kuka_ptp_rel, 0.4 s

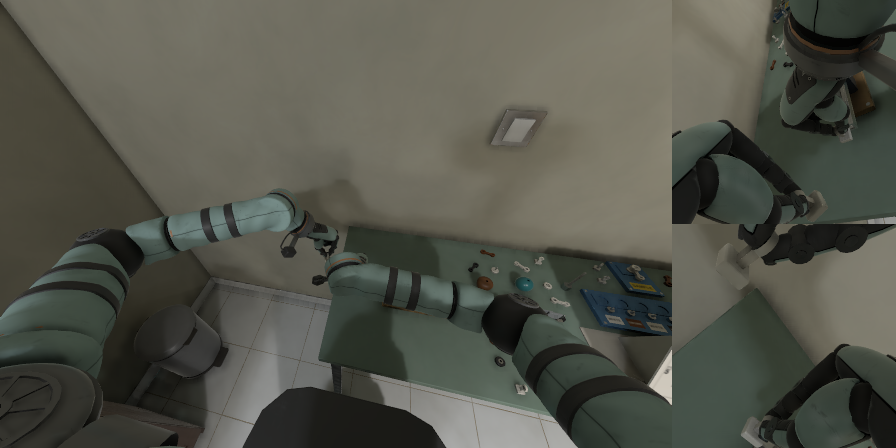R joints 60 13 -72 90 57 -122 127, 460 24 88, 5 -17 -98, 99 -11 7, 0, tips 13 34 104, 14 44 106, 5 38 53. L joints 55 56 -56 107 89 -61 14, 470 121 158, 0 0 -100, -50 87 0, 0, tips 13 -34 104, 14 -45 105, 5 -38 53. Torso joints 295. Base. Head 11 41. Camera 114 18 646, 68 15 -71, 20 -98 -1

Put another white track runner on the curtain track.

R: PTP_REL {A1 -0.56, A2 -0.48, A3 -1.45, A4 -1.84, A5 -2.12, A6 2.36, A7 0.01}
L: PTP_REL {A1 -0.02, A2 -0.11, A3 -0.02, A4 -0.21, A5 0.04, A6 0.04, A7 -0.16}
L: GRIP(0.2)
SET_torso({t1 0.8})
